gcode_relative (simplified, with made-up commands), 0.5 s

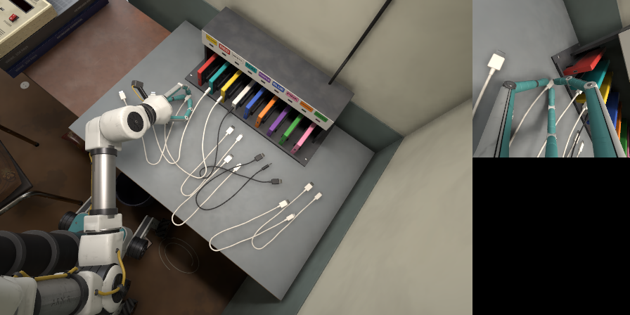R 587 -223 15, 74 -17 -66, 13 -92 38, 14, tips 0 -13 199, 11 7 199, -12 8 199. Base. Camera 180 -464 841, 32 3 -95, 33 -94 8

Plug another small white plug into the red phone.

G91 G1 X-0.5 Y-0.4 Z1.6 A0.0 B0.0 C0.0 S24.1
M100 (thumb) 0.0 -3.5 -0.2
M100 (middle) -1.1 -0.1 0.0
